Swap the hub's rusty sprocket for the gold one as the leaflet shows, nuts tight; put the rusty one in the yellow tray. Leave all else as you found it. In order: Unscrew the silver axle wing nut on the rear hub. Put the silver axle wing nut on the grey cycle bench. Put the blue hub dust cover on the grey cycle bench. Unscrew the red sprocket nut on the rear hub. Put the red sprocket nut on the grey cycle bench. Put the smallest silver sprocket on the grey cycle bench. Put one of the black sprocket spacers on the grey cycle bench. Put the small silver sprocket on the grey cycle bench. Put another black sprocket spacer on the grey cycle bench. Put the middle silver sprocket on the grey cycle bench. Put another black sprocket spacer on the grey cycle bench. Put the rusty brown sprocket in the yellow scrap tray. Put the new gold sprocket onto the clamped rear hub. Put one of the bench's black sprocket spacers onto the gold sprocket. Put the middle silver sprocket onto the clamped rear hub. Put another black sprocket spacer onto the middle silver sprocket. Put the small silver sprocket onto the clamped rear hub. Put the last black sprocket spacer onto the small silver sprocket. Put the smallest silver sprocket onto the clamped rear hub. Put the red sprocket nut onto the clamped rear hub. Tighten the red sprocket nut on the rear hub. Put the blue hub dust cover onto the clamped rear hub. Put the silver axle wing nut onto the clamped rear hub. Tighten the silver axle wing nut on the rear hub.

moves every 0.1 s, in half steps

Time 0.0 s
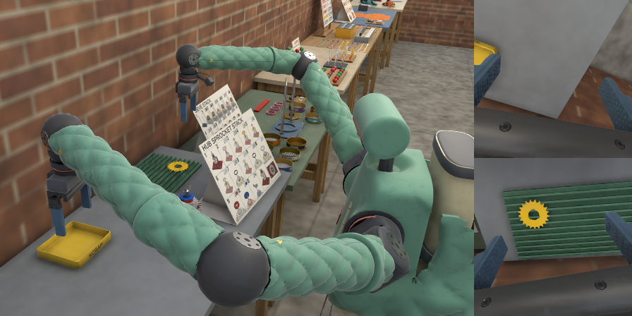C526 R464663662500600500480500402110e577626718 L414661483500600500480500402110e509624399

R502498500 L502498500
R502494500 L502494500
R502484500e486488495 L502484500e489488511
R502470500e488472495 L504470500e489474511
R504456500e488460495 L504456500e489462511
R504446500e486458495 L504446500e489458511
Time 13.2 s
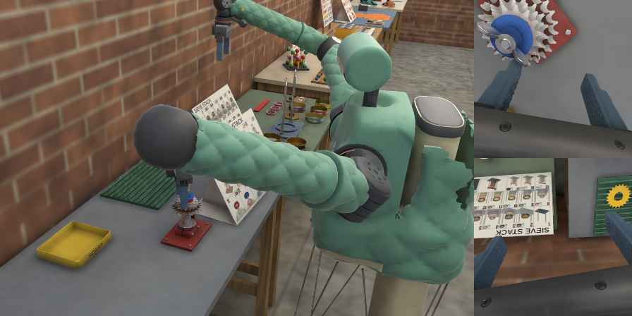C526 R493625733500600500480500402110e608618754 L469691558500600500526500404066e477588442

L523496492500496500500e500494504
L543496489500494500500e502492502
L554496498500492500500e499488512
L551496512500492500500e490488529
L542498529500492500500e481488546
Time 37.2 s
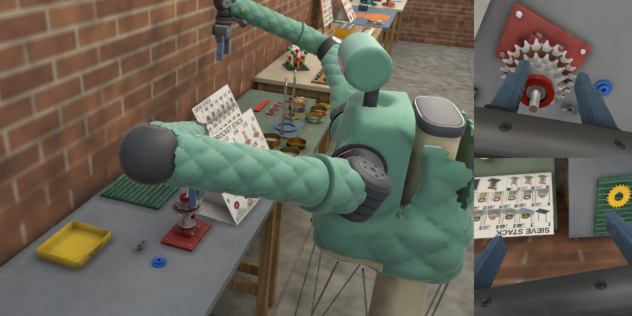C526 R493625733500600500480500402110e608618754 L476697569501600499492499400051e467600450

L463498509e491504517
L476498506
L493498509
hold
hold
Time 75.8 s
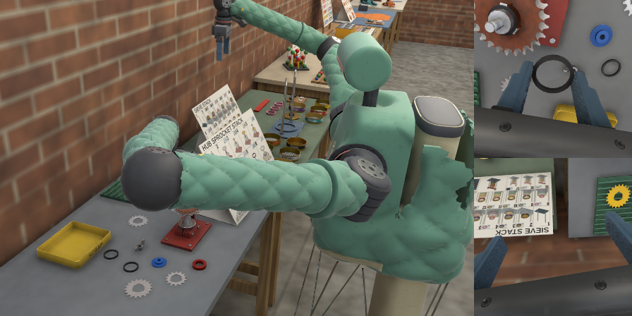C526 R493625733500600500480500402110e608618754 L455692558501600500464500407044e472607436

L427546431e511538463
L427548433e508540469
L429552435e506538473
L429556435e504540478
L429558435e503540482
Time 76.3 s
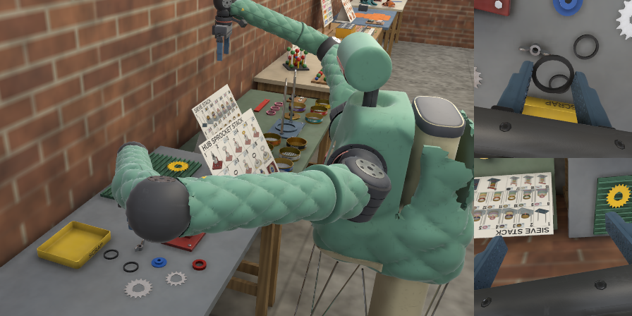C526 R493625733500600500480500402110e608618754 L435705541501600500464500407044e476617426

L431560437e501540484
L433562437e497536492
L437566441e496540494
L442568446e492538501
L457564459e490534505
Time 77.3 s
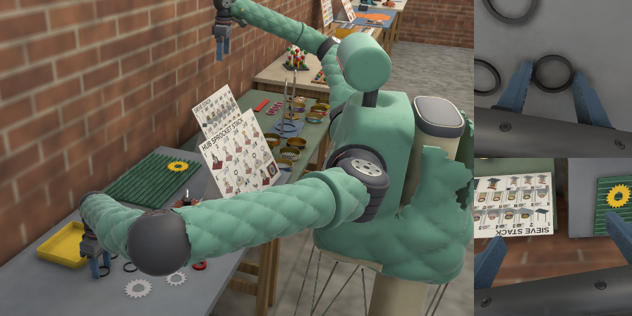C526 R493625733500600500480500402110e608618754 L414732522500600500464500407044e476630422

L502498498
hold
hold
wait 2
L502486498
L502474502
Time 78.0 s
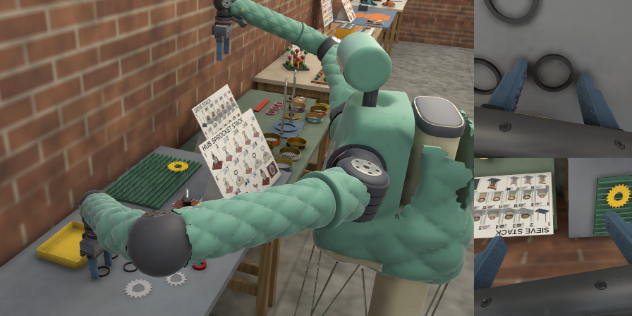C526 R493625733500600500480500402110e608618754 L414731523500600500464500407055e476630422

L509456515
L520442533500500500540e488476523
L534436554500500498540e482468531
L545436569500500500540e477472540
L556438576e475472544
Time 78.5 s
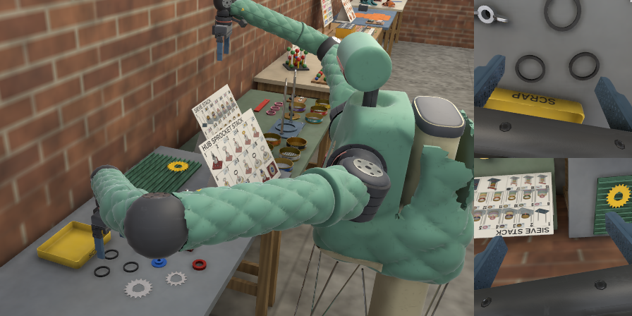C526 R493625733500600500480500402110e608618754 L422716535500600499464499407101e474623426

L560440576e477470544
L566446573e477468546
L569450569
L575452567
L581456564
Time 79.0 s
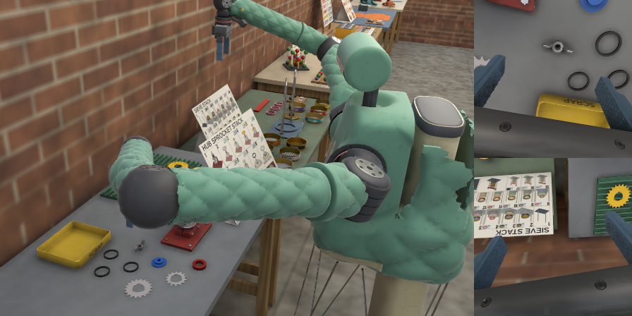C526 R493625733500600500480500402110e608618754 L440703554499600499464499407101e470615435

L583462560e480474550
L589464558e480474554
L592472553e482474550
L594482547e482480550
L587496538e481490548
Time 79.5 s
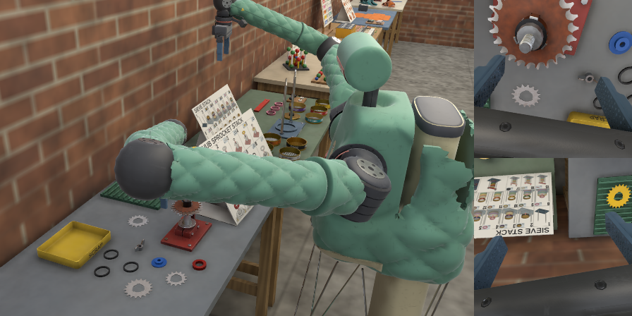C526 R493625733500600500480500402110e608618754 L463696569499600499464499407101e467607447

L572512527e481504540
L545528515e480516532
L520538504e482526521
L508534499e487520513
L504520498
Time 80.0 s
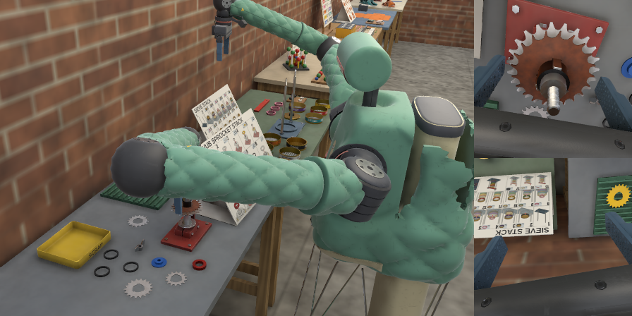C526 R493625733500600500480500402110e608618754 L471704572500600500464500407101e463609453

L502506498
hold
hold
L502498498500500500478
hold
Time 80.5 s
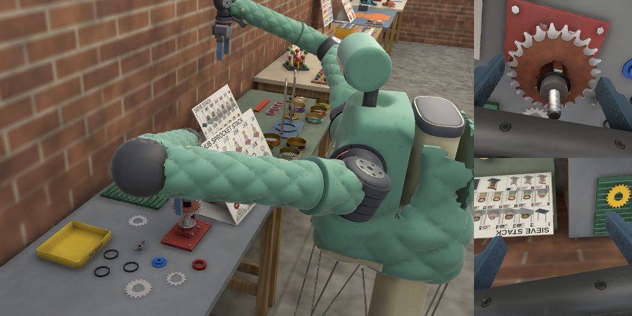C526 R493625733500600500480500402110e608618754 L471705572500600499464499407099e463609453

hold
hold
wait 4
L502488498
L502478498
L502468498
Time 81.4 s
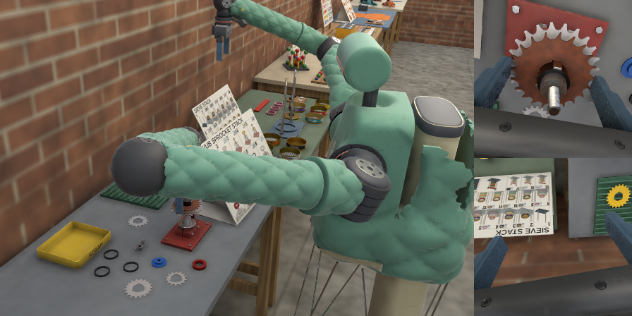C526 R493625733500600500480500402110e608618754 L471703572500600499464499407088e463609452

L502462498
L502448498
L500438498e510472495
L496438494e510474495
L485446493e508484495
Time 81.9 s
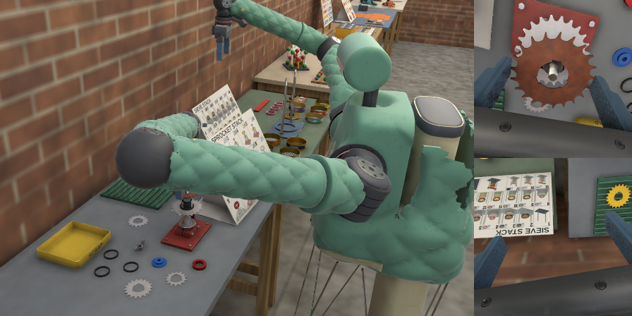C526 R493625733500600500480500402110e608618754 L471692572500600500464500407088e467602450

L461468487e505498490
L434486481e501512488
L414502476e497524486
L406512473500500500500e495526490
L402520471e494528494
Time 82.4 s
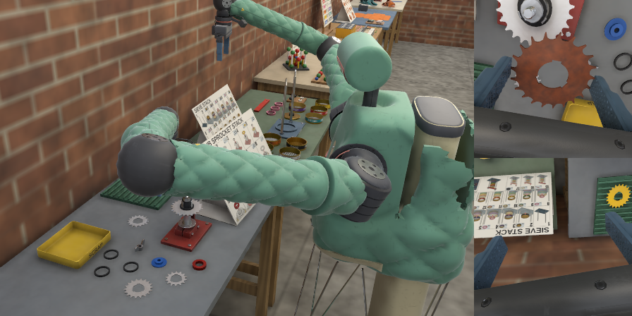C526 R493625733500600500480500402110e608618754 L453688568501600500464500407088e468605445

L402522471e492526497
L402526471e488530503
L404528473e486532507
L406532473e485532511
L404532471e483532515
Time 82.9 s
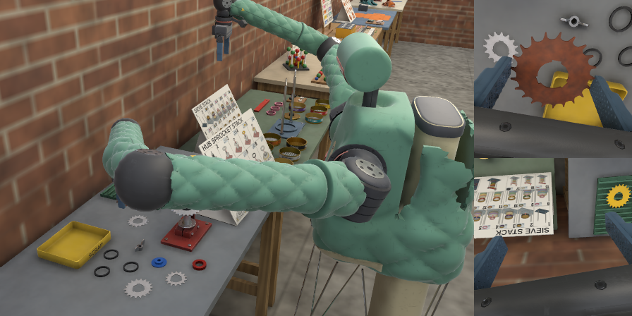C526 R493625733500600500480500402110e608618754 L427695561501600500464500407088e467611444

L404536473e481534519
L406536475500498502500e480532526
L406540475e478538528
L410540475e478538530
L412548473e476542534
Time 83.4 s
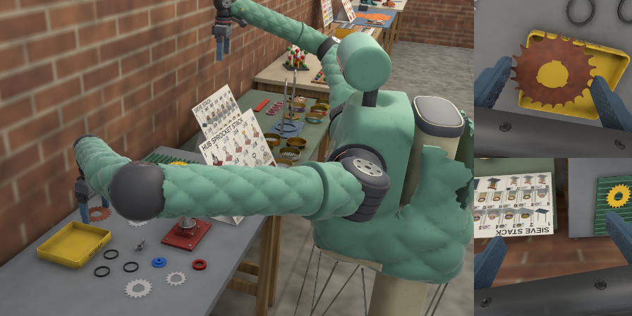C526 R493625733500600500480500402110e608618754 L402706554501600499465500406088e463620447

L416548476e478540534
L430550479e477542538
L445548484e480540534
L471538490e484534527
L488524497e488522523
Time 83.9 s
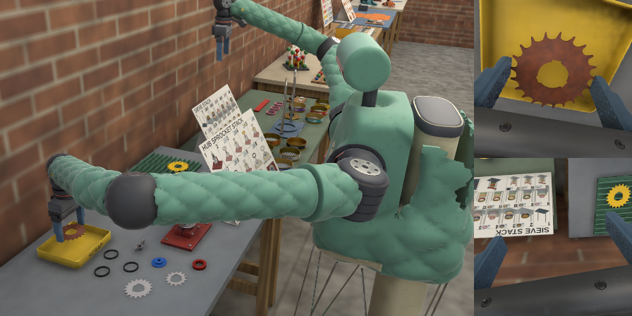C526 R493625733500600500480500402110e608618754 L385719550501600499465500406088e459628453

L500512498
hold
hold
hold
hold
hold
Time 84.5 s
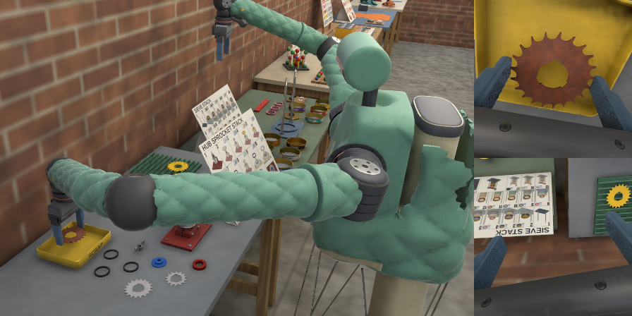C526 R493625733500600500480500402110e609618754 L384721550500600499465499406088e459628453

L506500500
L512508499500498500500
L512522497500496500500
L510532497
L506536498
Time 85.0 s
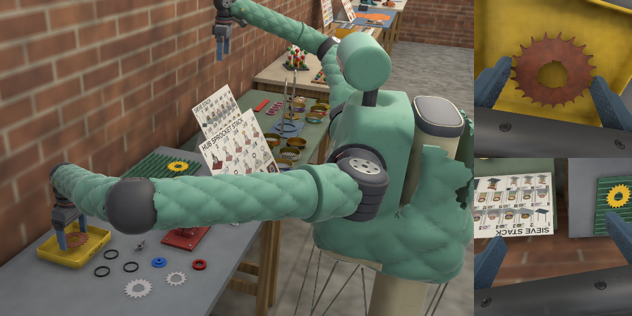C526 R493625733500600500480500402110e609618754 L386726550500600499467499406088e459631453

L504534498
L502522498e491516519
L502512498502500500510
L502502498502500500509
hold
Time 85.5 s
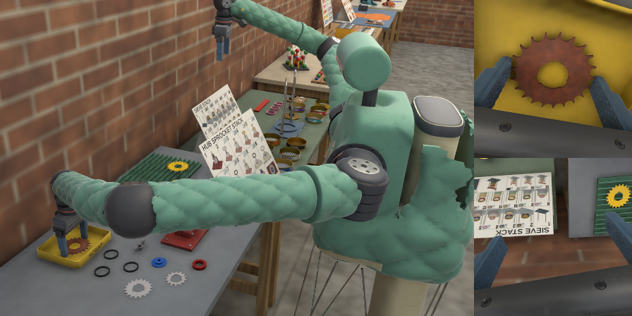C526 R493625733500600500480500402110e609618754 L387731550500600500467500406088e458633453

hold
hold
hold
hold
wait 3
L502486498
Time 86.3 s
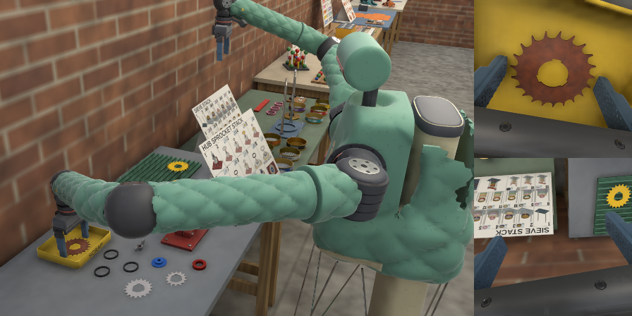C526 R493625733500600500480500402110e609618754 L387731550500600500467500406097e458633453

L502472500
L502452502
L507442510500500500504e497480514
L518446533e492478529
L533458562e485480547
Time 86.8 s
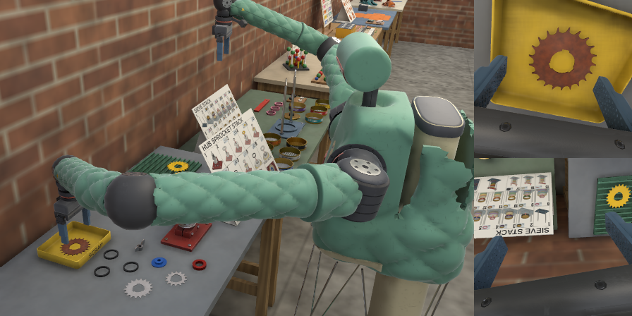C526 R493625733500600500480500402110e609618754 L389720555500600500467500406101e459628454

L542466585
L547474593
L551480596e479498570
L551482594e480494576
L551482596e480494582
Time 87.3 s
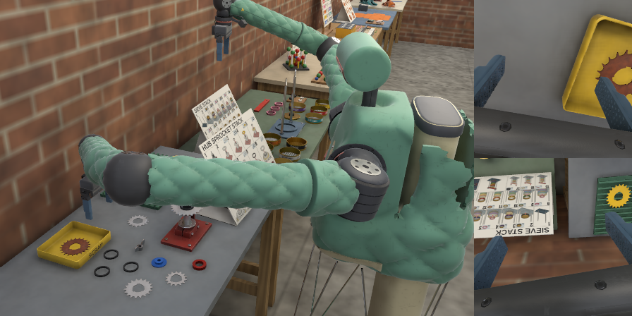C526 R493625733500600500480500402110e608618754 L401714580500600500467500406101e455624468

L551486598e482498584
L552488600e483502590
L552488600e485506589
L552488600e487506591
L551492596e489508595
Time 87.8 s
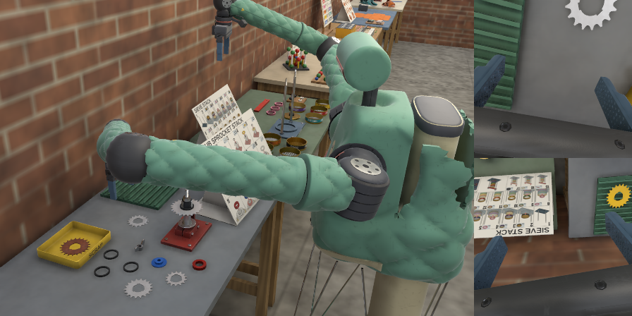C526 R493625733500600500480500402110e608618754 L414712606501600500467500406101e451621488

L551492598e493508595
L551492598e495510599
L551492598e498512602
L551494598e502512602
L549498597e505514600
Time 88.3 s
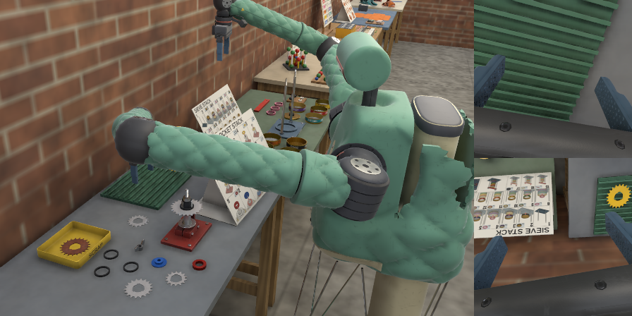C526 R493625733500600500480500402110e608618754 L427711633501600500467500406101e451621510

L551498598e508520606
L551498598e512522605
L551500596e516522605
L551502598e520524607
L551504596e524526607
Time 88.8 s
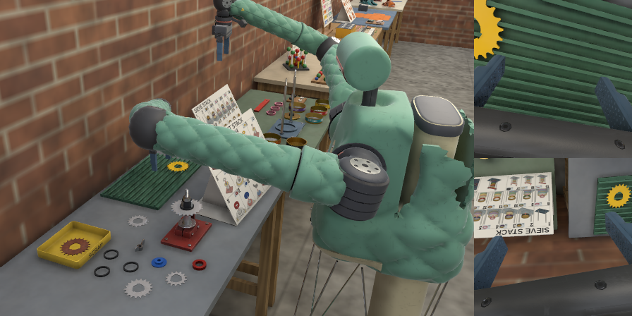C526 R493625733500600500480500402110e608618754 L440712659501600500467500406101e454623535

L551508598e528534610
L549510595e532536608
L544514585e533536598
L539520569e530540586
L523524540e522534558
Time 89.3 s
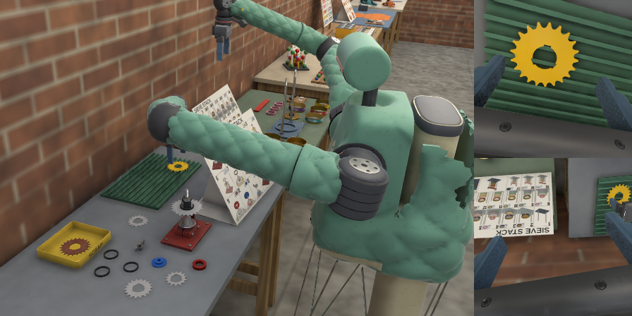C526 R493625733500600500480500402110e608618754 L451717682501600499467500406101e462628557

L509520517e513532537
L502510502e508524521
hold
hold
hold
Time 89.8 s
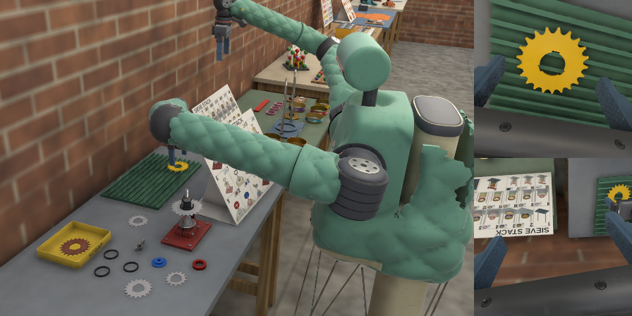C526 R493625733500600500480500402110e608618754 L452719683501600500467500406101e463630560

hold
hold
L500506498500502500500
L500518498
L500530498
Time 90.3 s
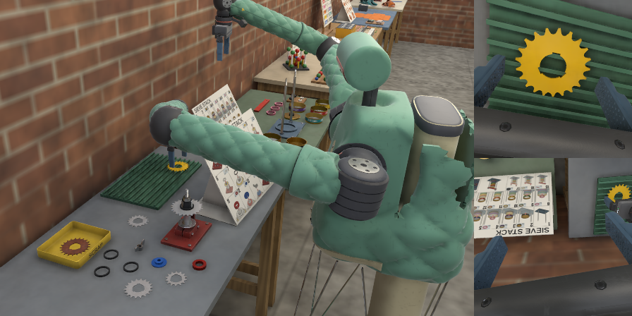C526 R493625733500600500480500402110e608618754 L451722683501600500466500406101e463632561

L500534498
L502526500
L502514498
hold
hold
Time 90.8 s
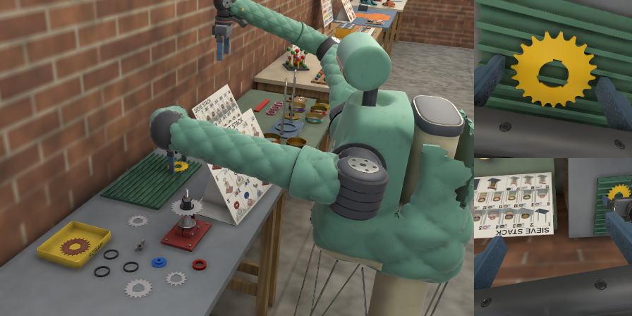C526 R493625733500600500480500402110e608618754 L451727683500600500466500406101e463636561

L502500498500500500478
hold
hold
hold
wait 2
L502490496
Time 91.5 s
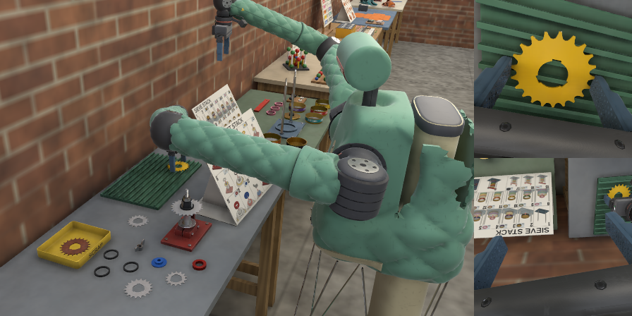C526 R493625733500600500480500402110e608618754 L451727683500600500466500406088e463636562

L501476492
L498456476e497482490
L499440454e490466469
L495430430e482458443
L498432414e479460431
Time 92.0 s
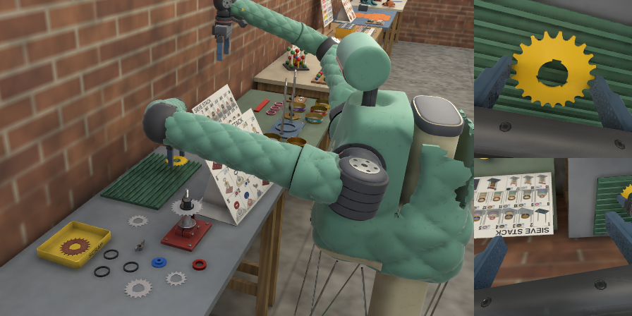C526 R493625733500600500480500402110e608618754 L451715673500600500466500406088e459627552

L497432406500500500500
L501436404
L503440404
L505440403e490464419
L508442397e494460414
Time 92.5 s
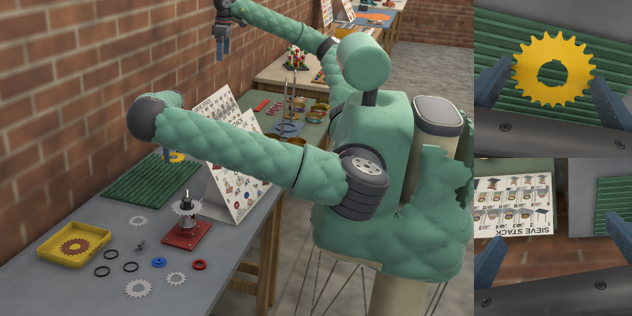C526 R493625733500600500480500402110e608618754 L451700648500600500466500406088e455614527

L512444397
L514448399
L514450399e502474414
L516452398
L520452396
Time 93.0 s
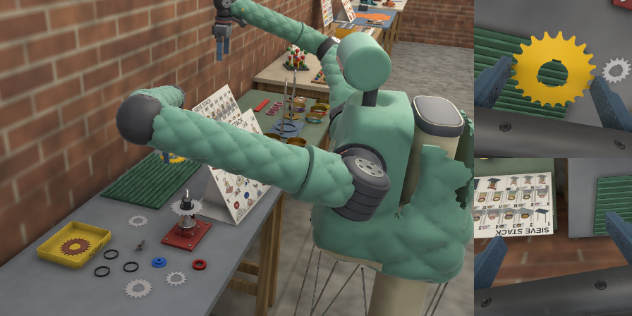C526 R493625733500600500480500402110e608618754 L455687622500600500466500406088e455604501

L522456396e511482411
L524458394500502500500e515482409
L528464396e517488410
L532468395e519494408
L534476393e523496408
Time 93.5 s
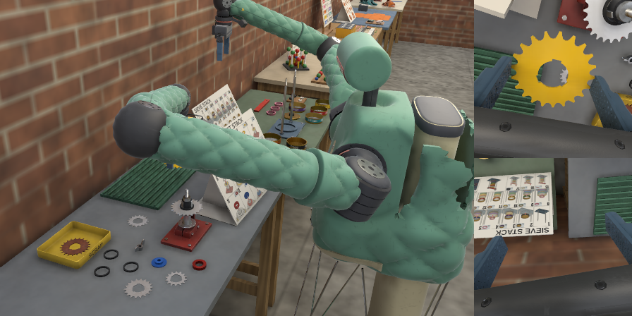C526 R493625733500600500480500402110e608618754 L462678595499600501465500406088e460598473

L536484393e527498410
L539500401
L539518411
L531542431
L519562456
